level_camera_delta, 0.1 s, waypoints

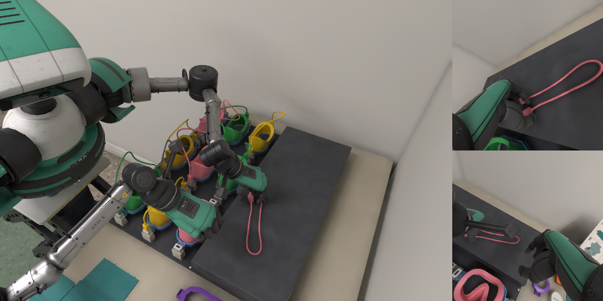R -44 622 423, 12 96 25, 90 0 -43, 17, tips 15 24 125, 15 69 125, 6 43 74, -10 40 66, -21 39 60. L 78 725 574, 1 99 11, -100 0 1, 12, tips 15 -28 124, 16 -66 125, 7 -43 74, -10 -40 66, -21 -39 60. Base. Camera 740, 0 67 74, 100 0 0

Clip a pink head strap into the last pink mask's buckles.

R501500500499501499499t500500500i500500500m500501499r500500500l500500500 L498502507500500500501t500501500i499501501m500500500r500500500l501500500 B501500500
